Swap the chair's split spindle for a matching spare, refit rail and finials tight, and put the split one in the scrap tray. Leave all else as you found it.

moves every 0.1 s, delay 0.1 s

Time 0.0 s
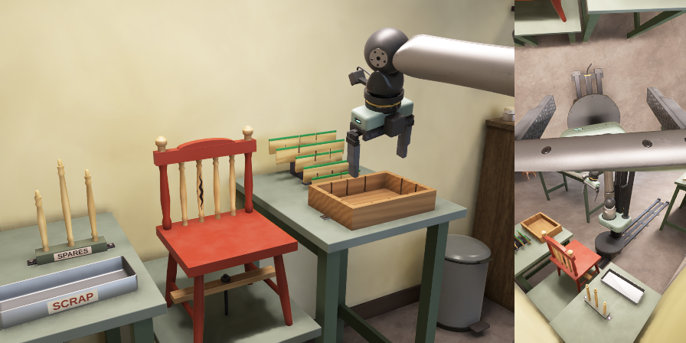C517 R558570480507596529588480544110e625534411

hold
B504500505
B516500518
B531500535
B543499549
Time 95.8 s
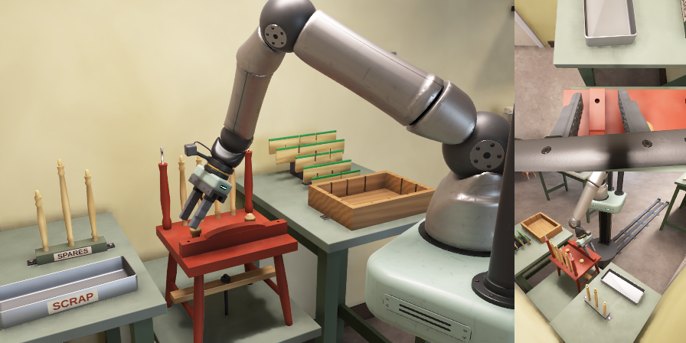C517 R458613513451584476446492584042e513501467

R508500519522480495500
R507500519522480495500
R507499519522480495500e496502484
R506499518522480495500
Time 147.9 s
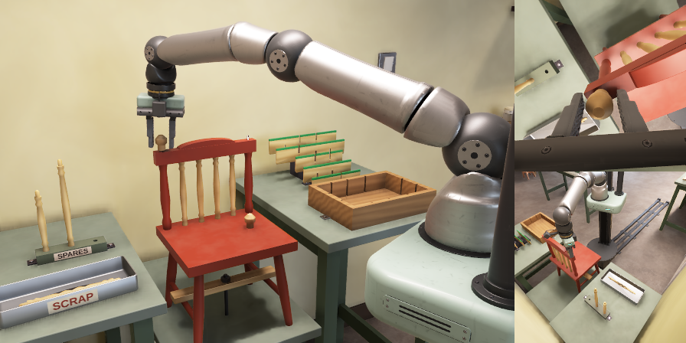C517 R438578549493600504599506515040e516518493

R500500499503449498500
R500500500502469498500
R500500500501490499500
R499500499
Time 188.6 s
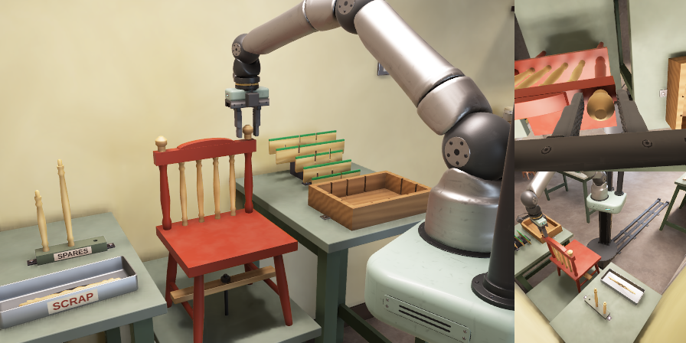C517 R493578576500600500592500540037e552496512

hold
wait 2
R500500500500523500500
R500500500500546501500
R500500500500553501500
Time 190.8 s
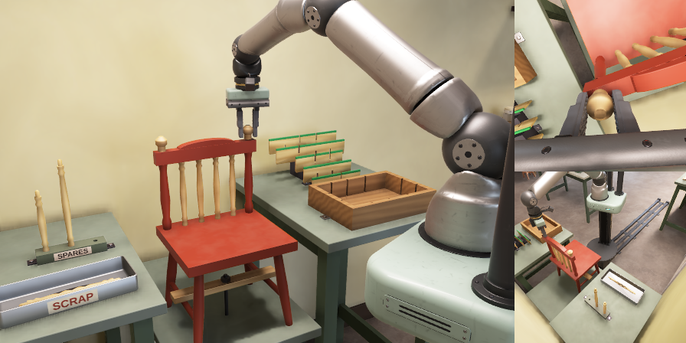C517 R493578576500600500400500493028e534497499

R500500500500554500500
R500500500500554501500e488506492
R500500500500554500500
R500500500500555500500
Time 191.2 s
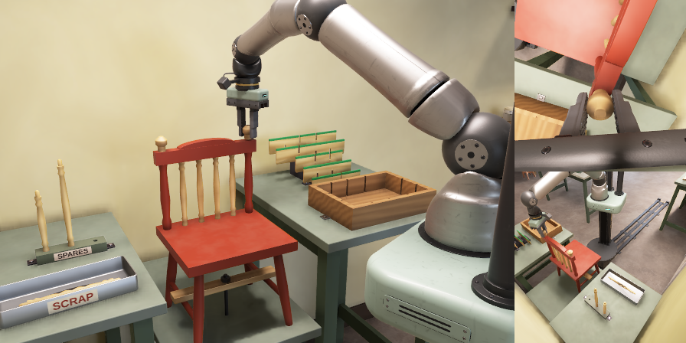C517 R493578576500600500427500569028e529499496

R500500500500555501500
R500500500500554500500
R500500500500554500500
R500500500500554500500
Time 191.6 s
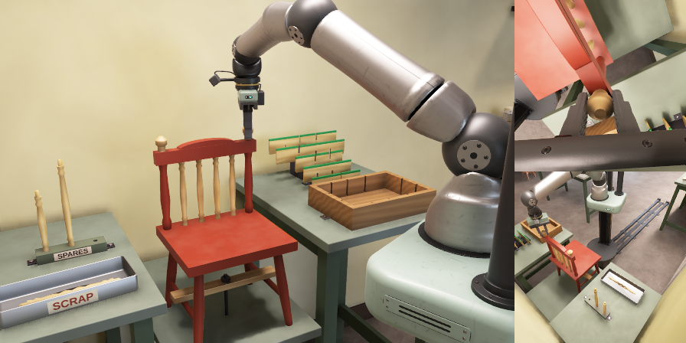C517 R493578576500600500503500600028e525502493

R500500500500550500511
R500500500500531500500
R500500500500511500500
hold
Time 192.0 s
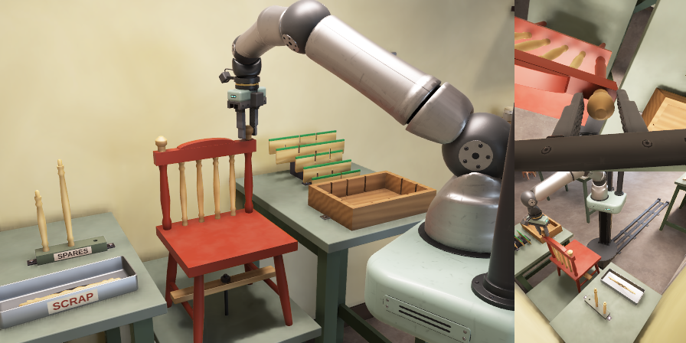C517 R493578576500600500565500576039e523504492

R500501500500496500500
R500501500500477500500
R500500500500456500500
R500499500500447500500e506494503
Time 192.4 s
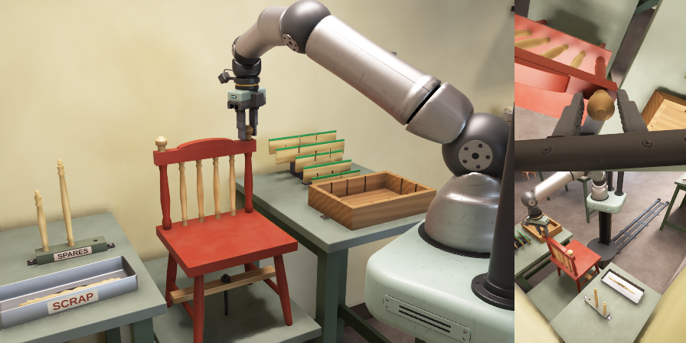C517 R493579576500600500554500584039e523504492

R500499500501446500500
R500501500500446500500
R500500500500445500500
R500500500500445500500
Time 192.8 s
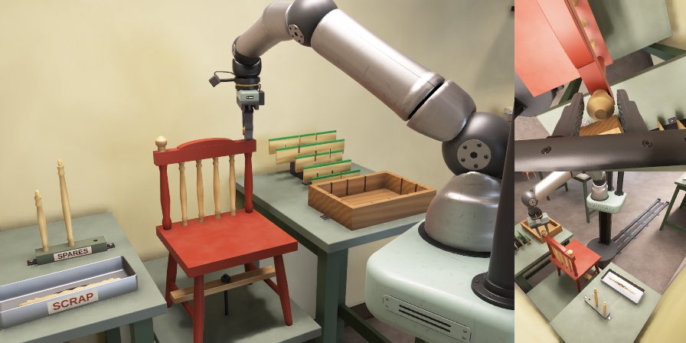C517 R493578576500600501486499599039e526501494

R500500499500446500500
R500499501500446500500
R500500500500446500500
R500500500500446500500
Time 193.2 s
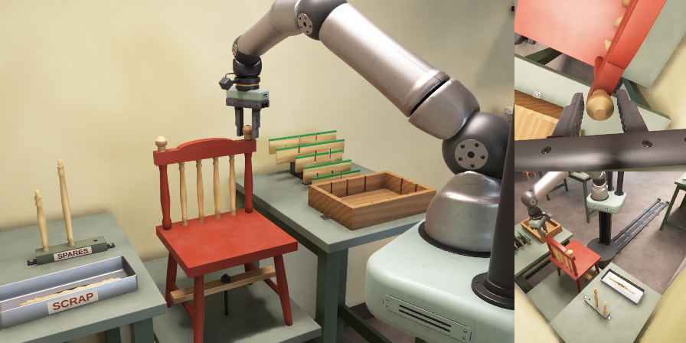C517 R493578576500600500411500546039e531498497

R500500500501446500500
R500500500501445500500
R500500500500445499500
R501500500500446499500e507499505
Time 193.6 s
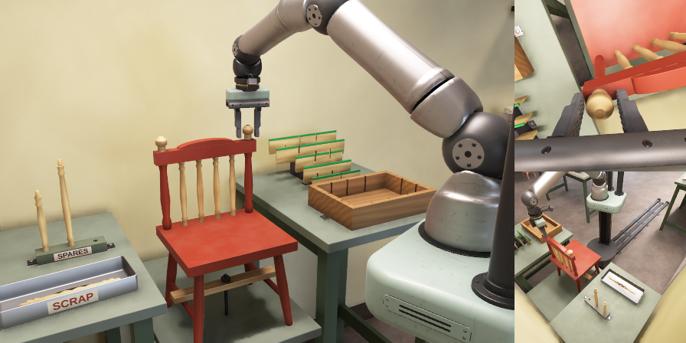C517 R493578576499600501406500465039e536496500

R500500500500446500500
R499500500500446500500
R500500501500446500500
R500500500500446500500
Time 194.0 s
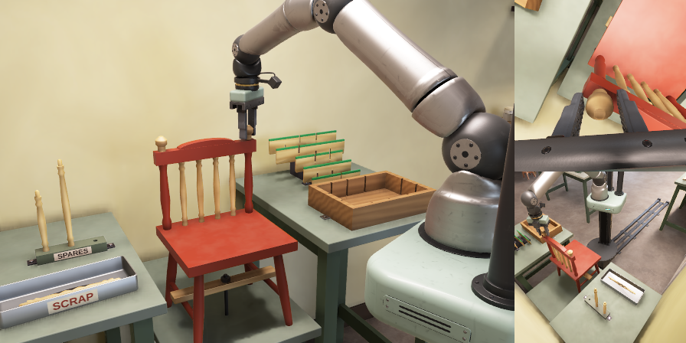C517 R493578576500600500462500407039e540495502

R500499499501446500500
R500500500501446500500
R500500500500446499500
R500501500500446499500
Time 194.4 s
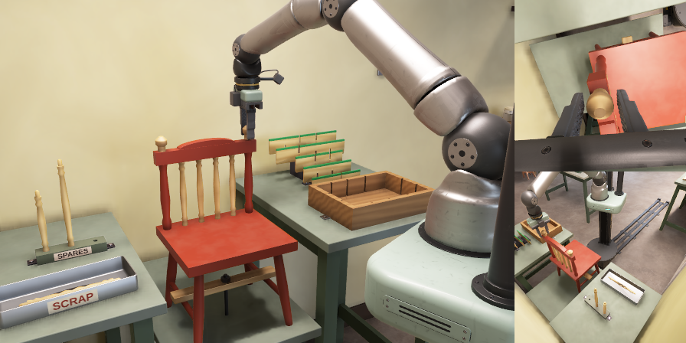C517 R493578576499600501543501410039e545495506

R500500500500445500500
R501500500500445500500
R501500500500446500500
R500500500500446500500
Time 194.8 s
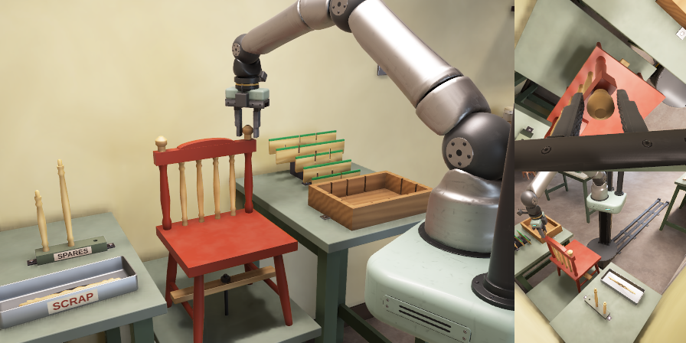C517 R493578576500600500596500472039e549495509

R500500500500450500500e506501505
R500500500500469500500
R499500500500489500500
hold
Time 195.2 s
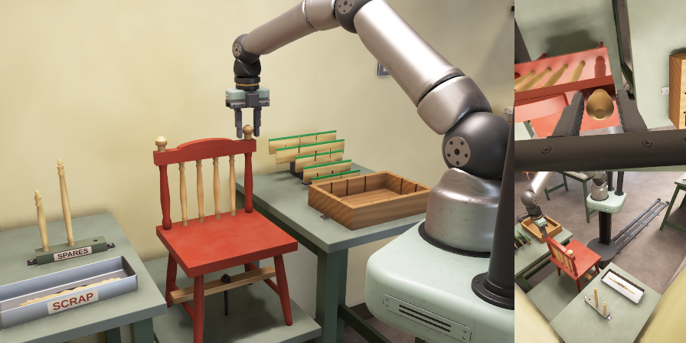C517 R493578576500600500592500538039e552496511

R500500500500501500461
hold
hold
hold
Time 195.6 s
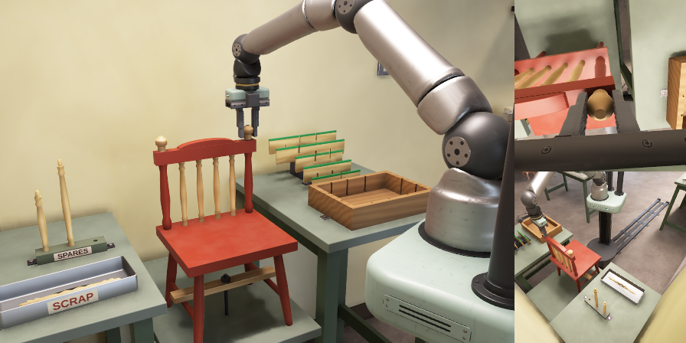C517 R493578576500600500592500540029e552496512

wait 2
R500500500500523500500
R500500500500546500500
R500500500500553500500
R500500500500554500500
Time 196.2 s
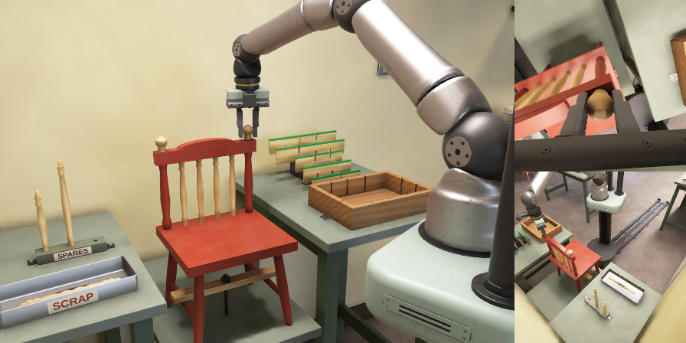C517 R493578576500600500599500516028e550495510

R500500500500555500500
R500500500500554500500
R500500500500554500500
R500500500500555501500
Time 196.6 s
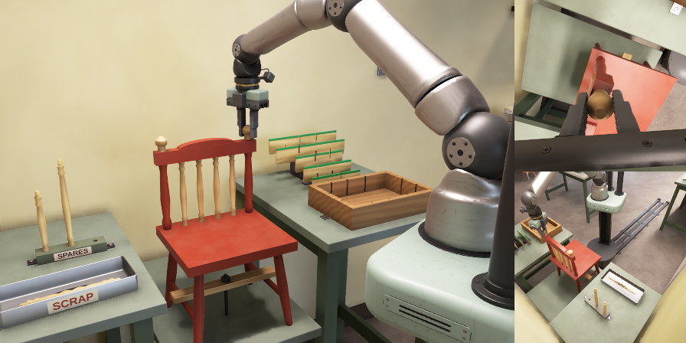C517 R493578576500600500572500430028e546495507

R499500500500554500500
R499500500500554500500
R499500500500554501500
R500500500500554501500
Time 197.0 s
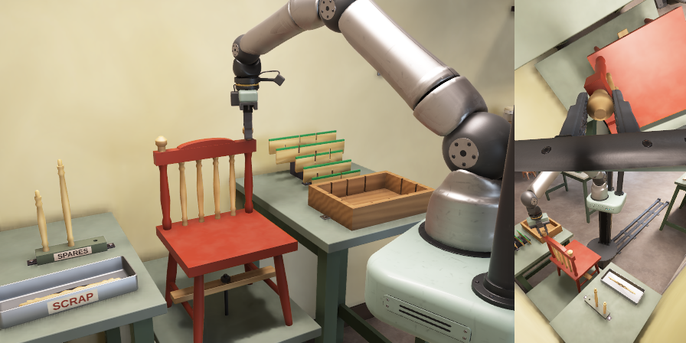C517 R493578576500600500496500400028e542495504

R500500500500555500500e488502491
R499500500500555500500
R499500500500554501500
R500500500500554501500
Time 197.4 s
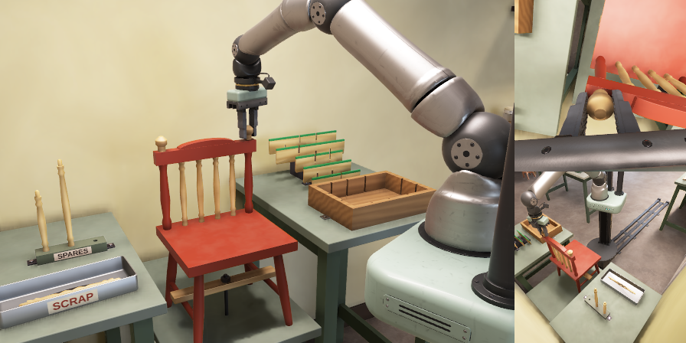C517 R493579576500600500423500436028e537496501

R500500500500554501500
R500500500500554501500
R500500500500555501500
R500500500500555501500
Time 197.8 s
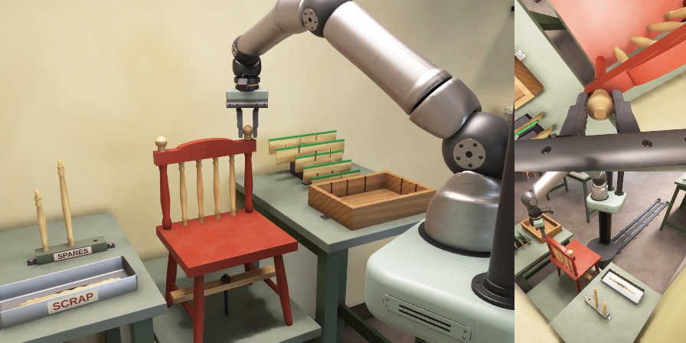C517 R493579576500600500401500513028e533497498

R500500500500554501500
R500500500501554501500e488506492
R500501500501554501500
R500501500501554501500
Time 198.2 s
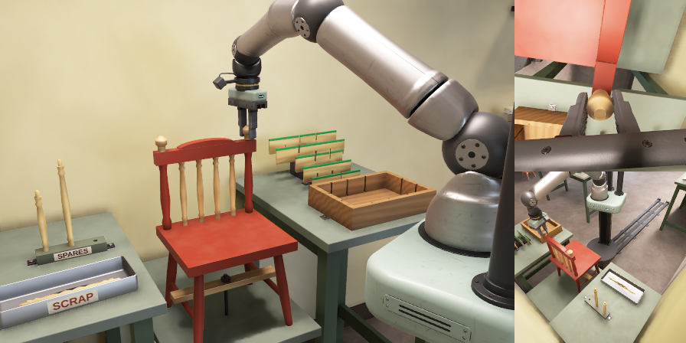C517 R493579576500600500435500576028e528500495

R500501500501555500500
R500501500501555500500
R500501500501554500500
R500501500501550500511
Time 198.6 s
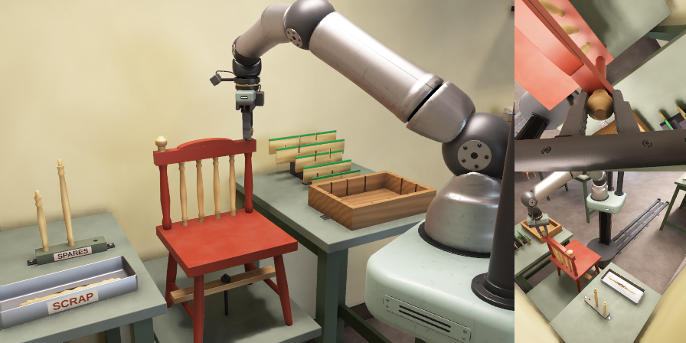C517 R493579576500600500523500597028e524503493

R500501500501531500500
R500500500501511500500
hold
R500500500500496500500
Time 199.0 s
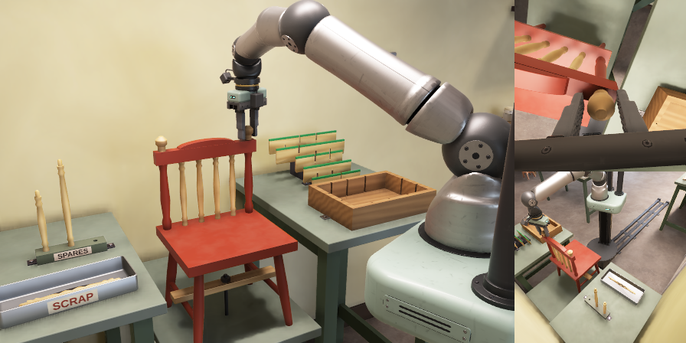C517 R493579576500600500566500575039e522504492

R500501500500476500500
R500500501500456500500
R500499500500447500500e506494504
R500499500500446500500
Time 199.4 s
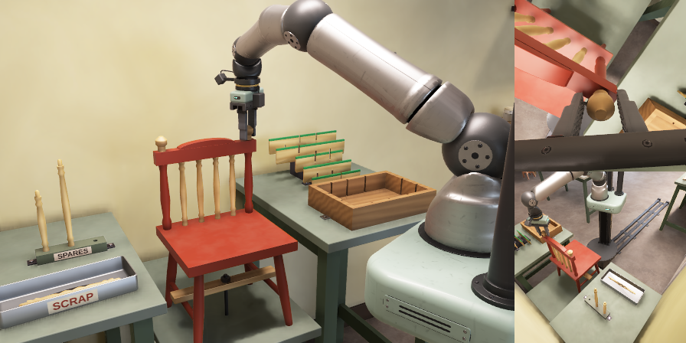C517 R493579576500600500536500593039e524503493

R500500500500446500500
R500500501501446500500
R500500500501445500500
R500500499500445499500
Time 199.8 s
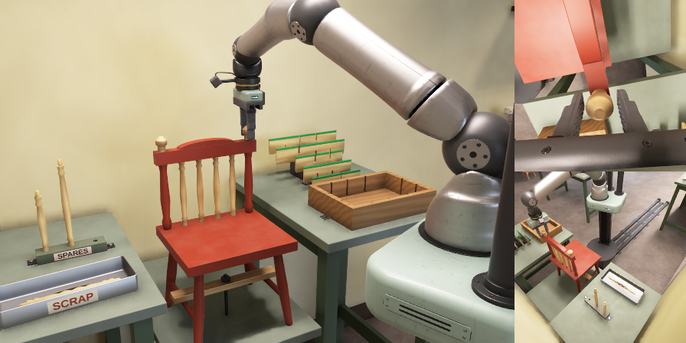C517 R493579576500600501456499590039e528500495

R501500500500446499500
R500500500500446500500
R500500500500446500500
R500499500500446500500
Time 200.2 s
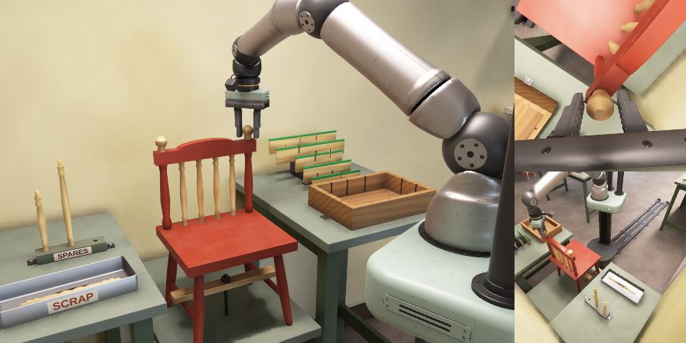C517 R493579576500600501407500537039e532497497

R500499500500446500500
R500500500500446499500e507499505
R500500500500446499500
R499500500500446500500
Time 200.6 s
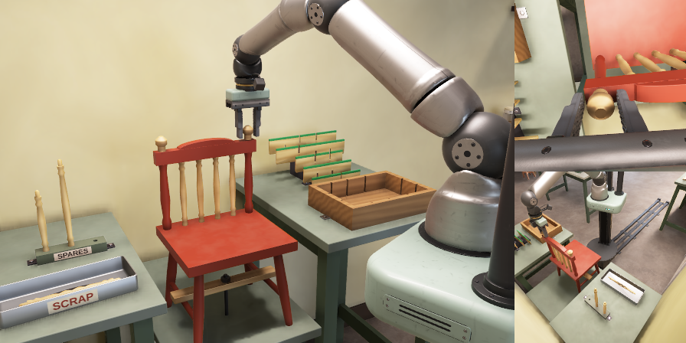C517 R493579576500600500415500447039e537496500

R501500501500446500500
R501500500500445500500
R499500499500445500500
R500500500500446500500
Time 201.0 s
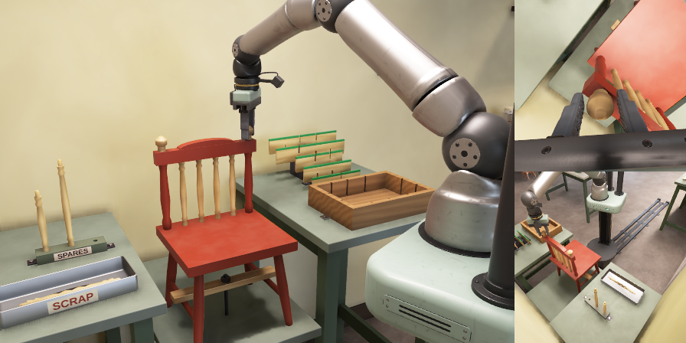C517 R493579576500600500483500402039e541495503

R500500500500446500500
R500500500501446500500
R500500500501446500500
R500500500500446500500
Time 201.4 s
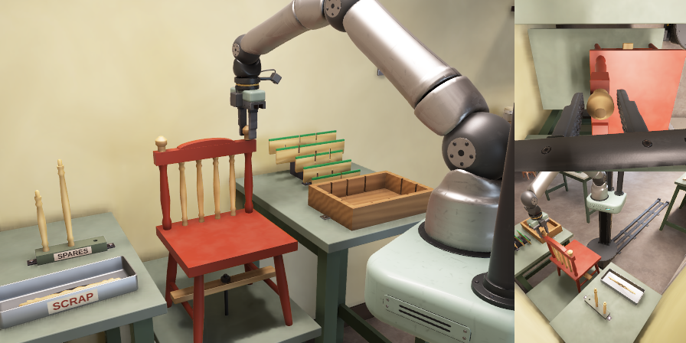C517 R493578576500600500561501421039e546495507

R500500500500446499500e507502506
R500500500500446500500
R500500500500446500500
R501500501500450500500
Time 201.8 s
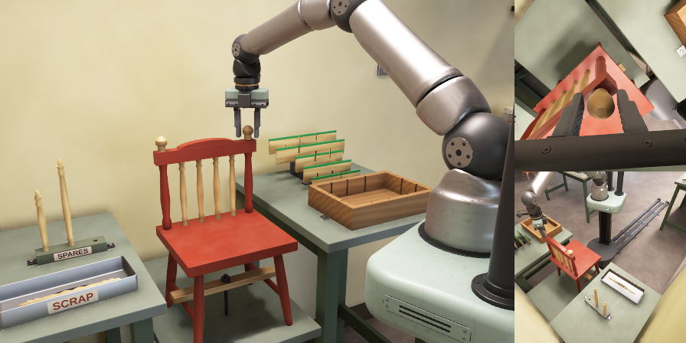C517 R493578576500600500598500482039e550495510

R500500500500469500500
R499500500500489500500
R500500500
R500500500500501500461
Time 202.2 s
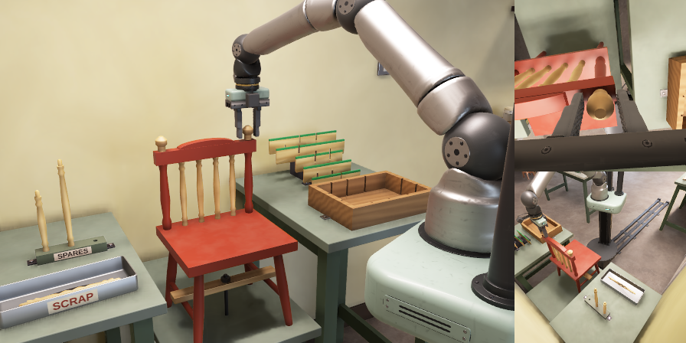C517 R493578576500600500592500540039e552496512

hold
hold
hold
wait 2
R500500500500523500500
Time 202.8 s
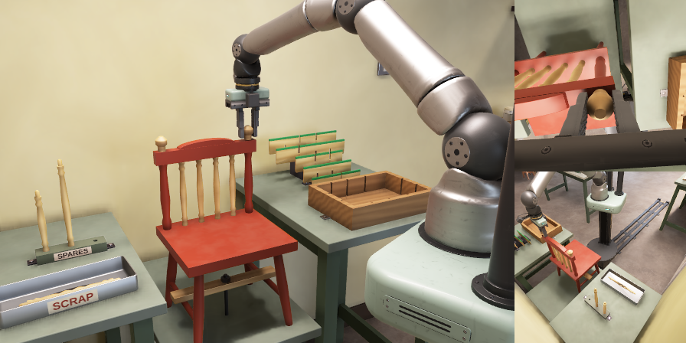C517 R493578576500600500592500539028e552496512

R500500500500546500500
R500500500500554500500
R500500500500554501500
R500500500500554501500
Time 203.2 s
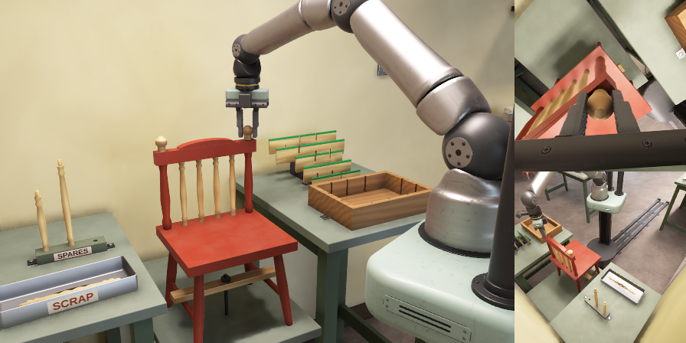C517 R493578576500600500597500475028e549495510

R500500500500554501500
R500500500500555501500e488498490
R499500500500555501500
R499500500500554500500
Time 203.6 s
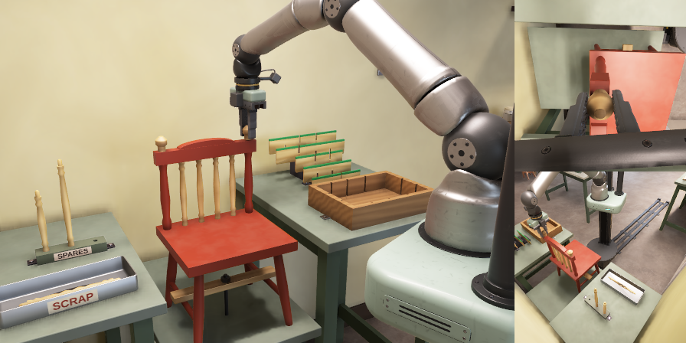C517 R493579576500600500555500417028e545495506

R499500500500554500500
R499500500500554501500
R500500500500554501500
R499500500500554500500
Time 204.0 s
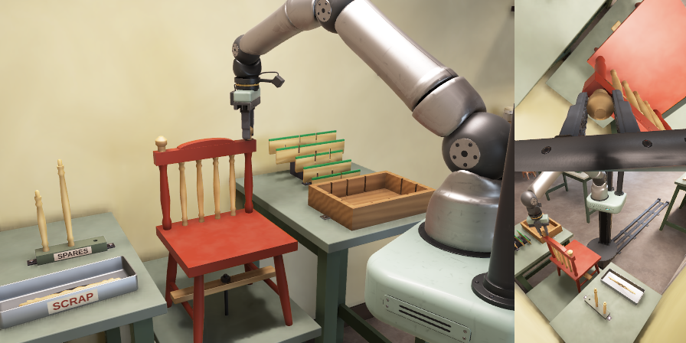C517 R493579576500600500466500406028e540495503

R499500500500554500500
R499500500500554500500
R500500500500555501500
R500500500500555501500
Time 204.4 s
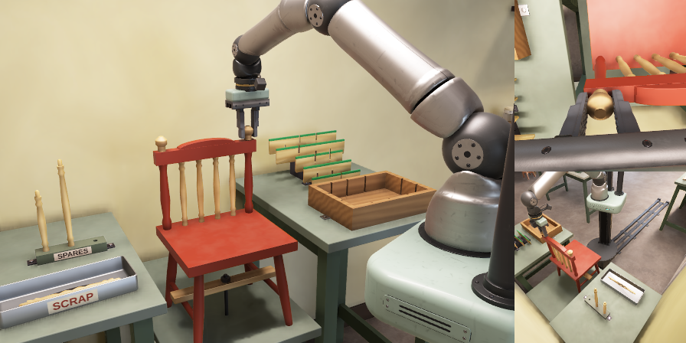C517 R493579576500600500407500462028e536496500

R500500500500554500500
R499500500500554501500
R500500500500554501500e488505492
R500500500500554501500
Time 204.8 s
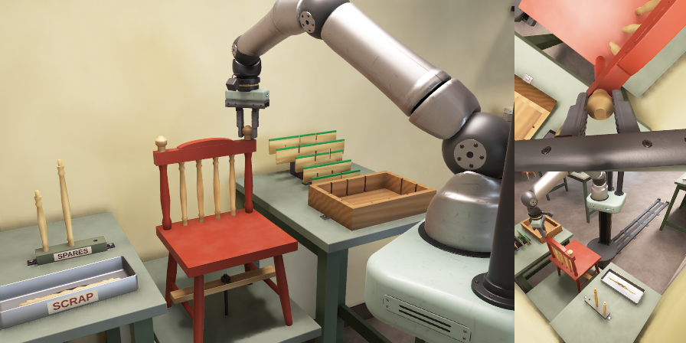C517 R493579576500600500410500543028e532498497

R500500500500555501500
R500500500500555501500
R500500500501554500500
R500500500501554500500
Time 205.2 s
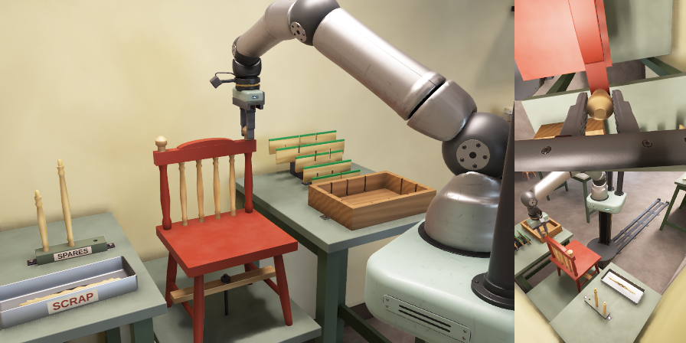C517 R493579576500600500472500596028e527501494

R500500500500554500500
R500500500500554500500
R500500500501551500511
R500500500501532500500
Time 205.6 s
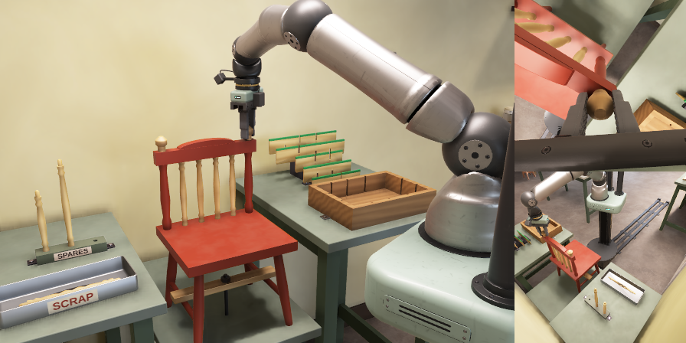C517 R493579576500600500551500586029e523503493

hold
R501501501500501500500
R500501500500496500500
R500500500500478500500
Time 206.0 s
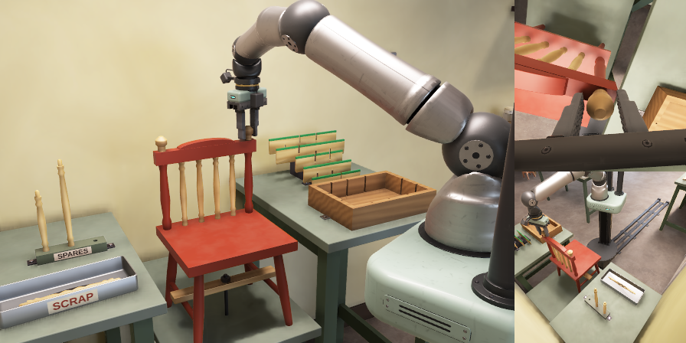C517 R493579576500600501566500575039e522504492

R500499500500458500500e505496503
R500499500500449500500
R500500500500448500500
R500500500500448500500
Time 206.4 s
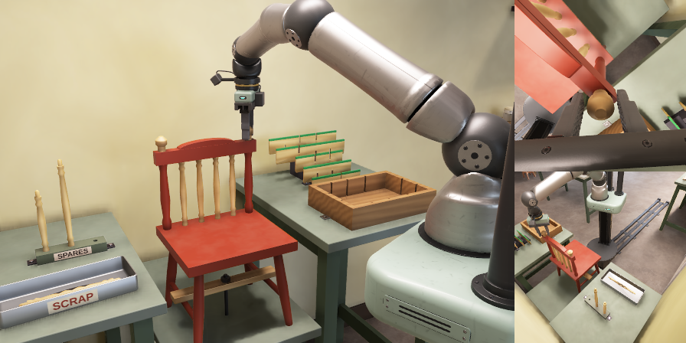C517 R493579576500600500509500600039e524503493

R500500500500448500500
R500500500500448500500
R500500500500448499500
R500500500501448500500
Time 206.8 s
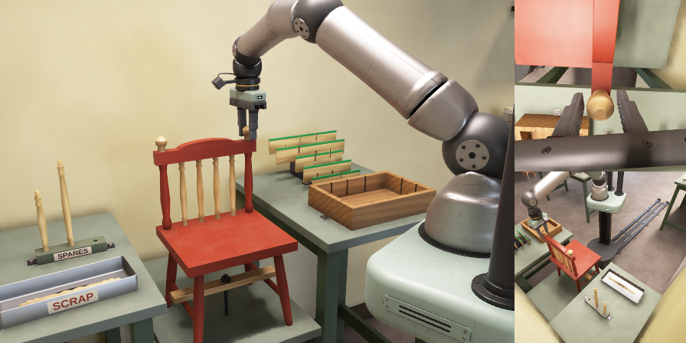C517 R493579576500600500435500576039e529500495

R500500500500448500500
R501500500500448500500
R500500500500448500500e506497504
R500499500500448500500
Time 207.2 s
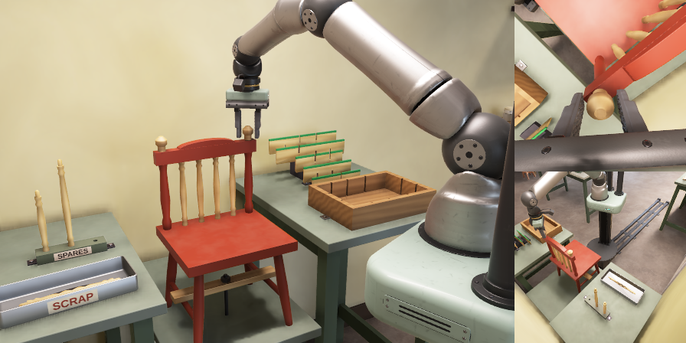C517 R493579576500600500401500516039e533497498

R500500500500449499500
R500500500501449499500
R499500500500448500500
R500500500500448500500
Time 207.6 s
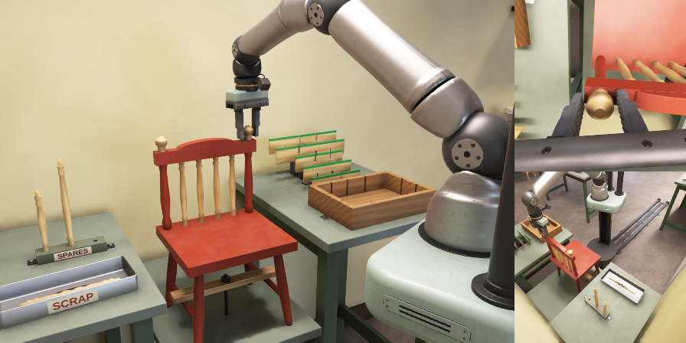C517 R493579576500600501426500433039e536496500

R501500501500448500500
R500500499500448500500
R500500500500448500500
R500500500500448500500
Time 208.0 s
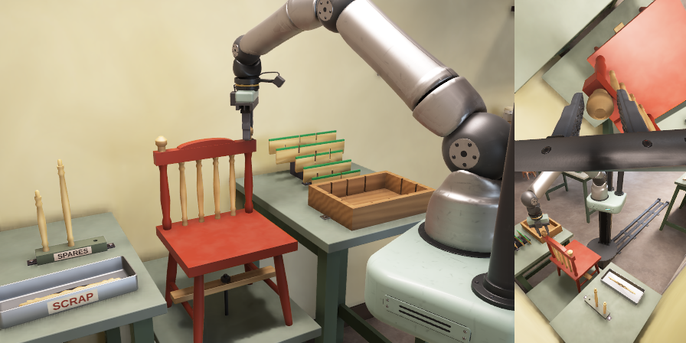C517 R493579576500600500496500400039e541495503

R500500500500448500500
R500500500501449500500
R500500500501449500500
R500500500500448499500
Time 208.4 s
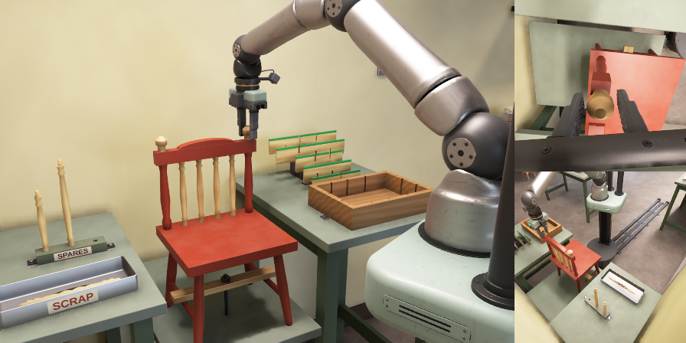C517 R493579576500600501569501427039e546495507

R500501500500448499500
R500501500500448500500
R500500500500452500500
R500500500500470500500
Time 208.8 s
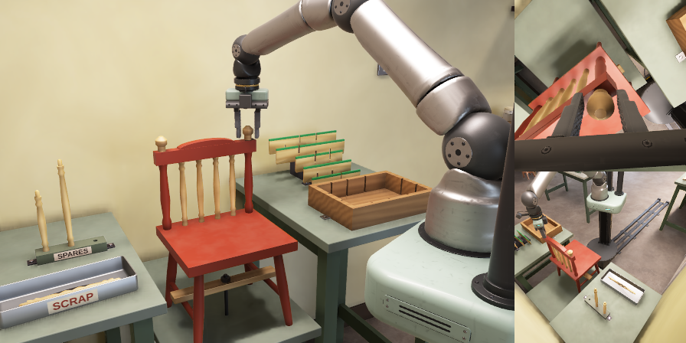C517 R493579576500600500600500498039e550495510

hold
hold
R500499500500500500461
hold
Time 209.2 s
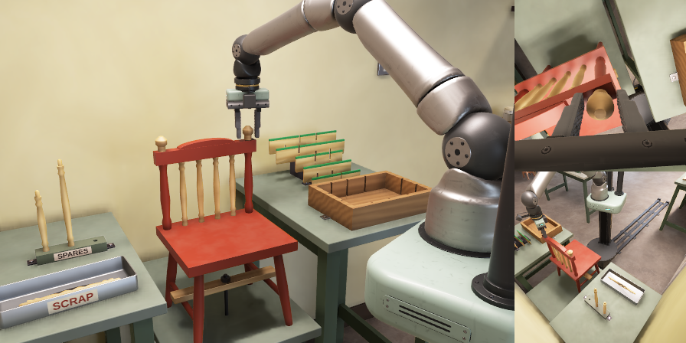C517 R493579576500600500599500515038e551496511

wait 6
R500499500
hold
hold
R500499500500522500500e494498494
R500499500500543501500
R500499500500549501500
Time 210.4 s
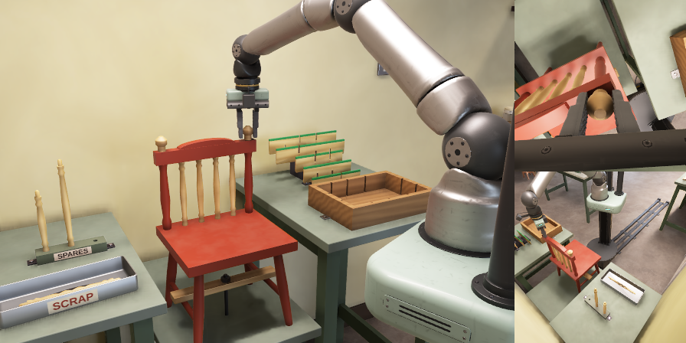C517 R493579576500600500600500502028e550495510

R500499500500550501500
R500499500500550501500
R500499500500550501500
R500499500500550501500
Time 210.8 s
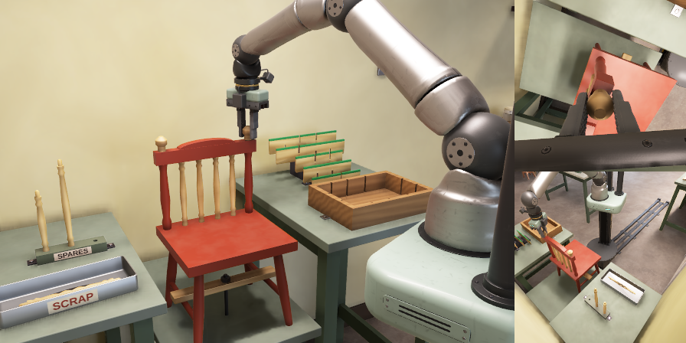C517 R493579576500600500574500432028e546495507

R500499500500550501500
R500499500500550501500
R500499500500551501500
R500499500500550500500
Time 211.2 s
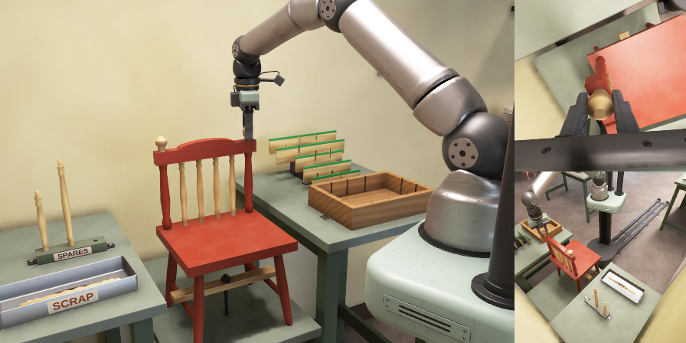C517 R493579576500600500516500401028e542495504

R500499500500550500500
R500499500500550500500
R500499500500550500500e488502491
R500499500500550500500
